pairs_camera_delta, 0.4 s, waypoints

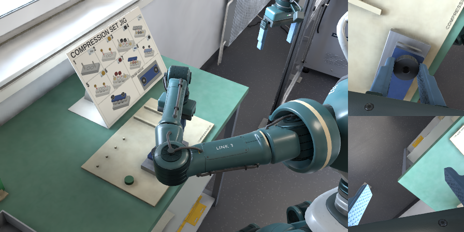R 332 -243 1192, -5 74 67, -90 26 -35, 110. L 4 41 1195, -5 75 66, 93 28 -24, 34. Base. Camera 933, 5 -74 -67

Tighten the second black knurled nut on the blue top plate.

R: position x=+0 y=+0 z=+0 | L: position x=+0 y=+1 z=+1 rotation rx=-1.9 ry=+30.1 rz=+27.4 grip=-10 | base forward=+0 left=+0 turn_left=+0.0
